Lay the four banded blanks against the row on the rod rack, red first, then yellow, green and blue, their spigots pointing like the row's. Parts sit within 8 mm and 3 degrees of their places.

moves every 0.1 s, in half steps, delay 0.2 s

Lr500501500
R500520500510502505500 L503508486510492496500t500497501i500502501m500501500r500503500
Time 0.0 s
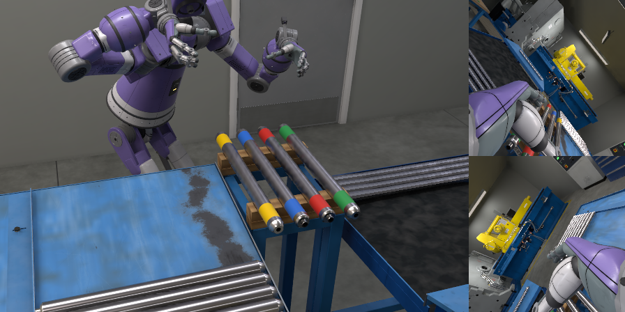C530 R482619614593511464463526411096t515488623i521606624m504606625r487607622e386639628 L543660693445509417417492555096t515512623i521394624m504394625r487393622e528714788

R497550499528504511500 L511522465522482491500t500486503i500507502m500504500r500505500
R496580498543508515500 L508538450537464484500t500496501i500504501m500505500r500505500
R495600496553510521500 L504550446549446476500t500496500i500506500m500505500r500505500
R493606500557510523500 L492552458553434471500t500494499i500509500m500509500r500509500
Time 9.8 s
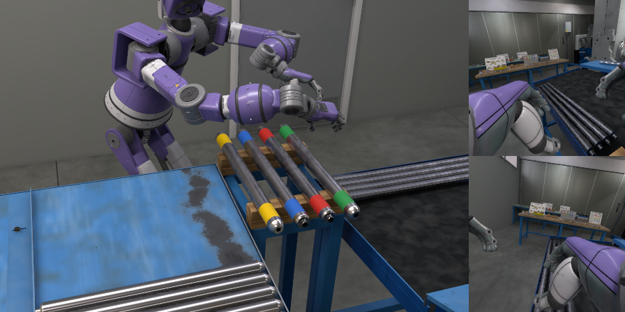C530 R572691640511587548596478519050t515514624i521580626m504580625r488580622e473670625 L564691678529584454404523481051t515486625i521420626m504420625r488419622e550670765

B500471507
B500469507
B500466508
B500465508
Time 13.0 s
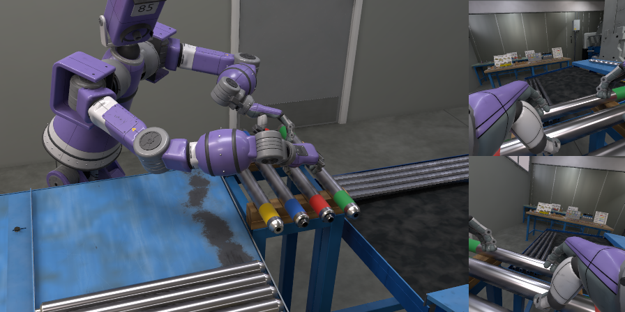C530 R550698586504587549592478531050t515514624i521580626m504580625r488580622e454673561 L538698622535584459408523469051t515486625i521420626m504420625r488419622e511674708

R508538502t500503500i500497500m500497500r500497500 L508538502t500497500i500503500m500503500r500503500
R507528503t500505500i500495500m500495500r500495500 L507528503t500495500i500505500m500505500r500505500
R503518501i500495500m500495500r500495500 L504518502t500495500i500505500m500505500r500505500
R501508502t500504500i500495500m500495500r500495500 Lt500495500i500506500m500505500r500505500
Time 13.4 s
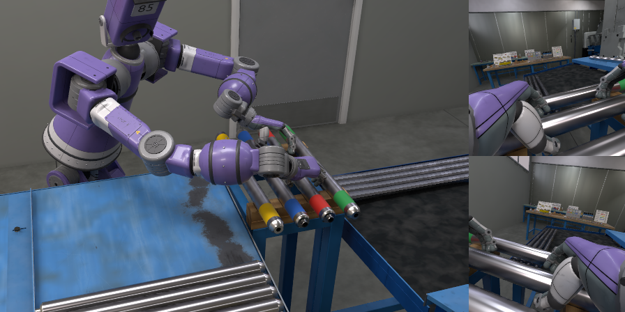C530 R552708586504587549592478531049t515515624i521579626m504579625r488580622e456676565 L540708622535584459408523469050t515486625i521421626m504421625r488420622e510678709

Rt500504500i500494500m500495500r500495500 Lt500496500i500506500m500505500r500505500
Rt500504500i500494500m500495500r500495500 L500500500t500496500i500506500m500505500r500505500
Rt500504500i500499500m500495500r500495500 Lt500496500i500501500m500505500r500505500
Rt500499500m500495500r500495500 Lt499500500m500505500r500505500
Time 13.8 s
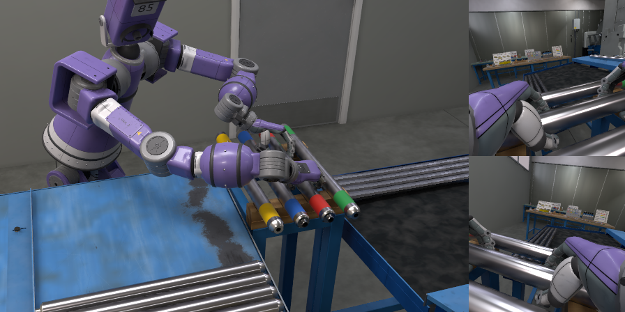C530 R553710587504587549592478531037t515520624i521573626m504573625r488573622e457677565 L541710623535584459408523469037t515480625i521427626m504428625r488427622e510679709

Rm500495500r500495500 Lm500505500r500505500
Rt500508498i500493498m500499499r500496500 L500502500t500491498i500508498m500502499r500505500
Rt502523494i500485496m500495497 Lt502476494i500516496m500506497
R499500498t503535488i499478494m500491496 Lt504464487i499522493m500510495
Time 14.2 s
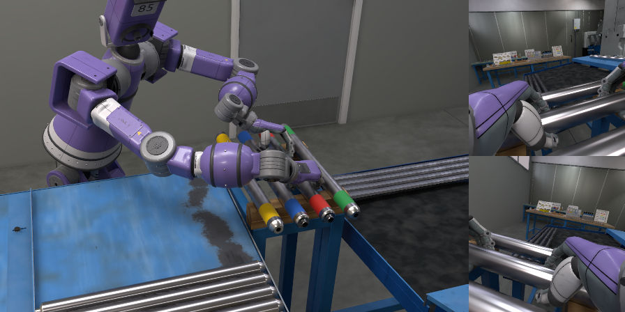C530 R553710587504587549592478531034t515521625i521572626m504568626r488567622e457677565 L541710623535584459408523469035t515479625i521428626m504432626r488433622e510679710

R499500498t504536486i499477493m500489496 Lt504463486i499523493m500511496
Ri499476493r500499500 Li499524492r500501500
Rm501489496 Lm501511496
Li499525492
